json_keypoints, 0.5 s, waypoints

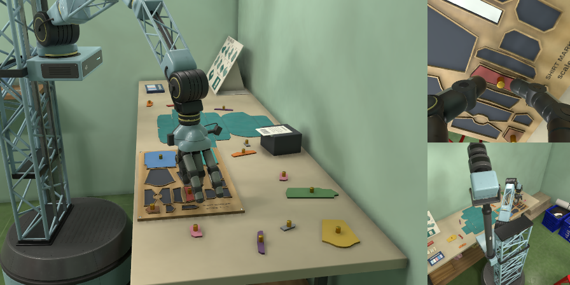R 602 -638 43, 0 -1 -100, 47 -88 1, 30, tips 0 -28 176, 30 113 166, 0 25 178, -30 111 167. Base. Camera 649 -1738 582, 2 93 -36, 100 -2 0
{"arm": {"points": [601.6, -637.2, 163.3, 590.2, -615.9, 43.2, 613.5, -660.1, 43.5], "thumb": [0.0, -28.1, 175.6], "index": [30.3, 113.0, 166.1], "middle": [0.0, 25.1, 178.0], "ring": [-30.3, 111.5, 166.7]}, "base": [0.0, 0.0, 0.000]}

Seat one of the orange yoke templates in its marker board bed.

{"arm": {"points": [697.3, -467.9, 177.2, 685.2, -446.8, 57.0, 708.0, -491.0, 57.3], "thumb": [0.0, -27.5, 175.5], "index": [30.3, 124.7, 157.2], "middle": [0.0, 26.4, 178.3], "ring": [-30.3, 124.4, 157.4]}, "base": [0.1, 0.0, 0.000]}
